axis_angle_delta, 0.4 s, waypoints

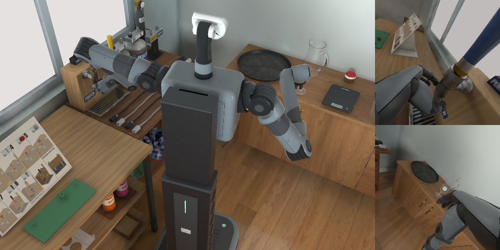R 511 -324 212, 0 0 -100, 100 0 0, 96, tips 17 -13 122, 29 106 123, 6 107 125, -18 107 121. L 301 653 184, 38 77 -52, 93 -33 19, 18, tips 18 -22 123, 26 -69 124, 6 -44 68, -13 -42 60. Base. Camera -1063 -322 1395, 69 24 -68, 32 -95 -1

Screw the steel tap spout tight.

right position: 0.0 0.0 0.0
left position: -0.2 0.1 0.1; rotation: 0.04 0.01 -1.00 31.3; gripper: 1.9; thumb: 0.0 0.0 0.0; index: 0.0 -0.2 0.0; middle: 0.0 0.0 0.7; ring: 0.0 0.2 0.6
base: 0.0 0.0 0.0
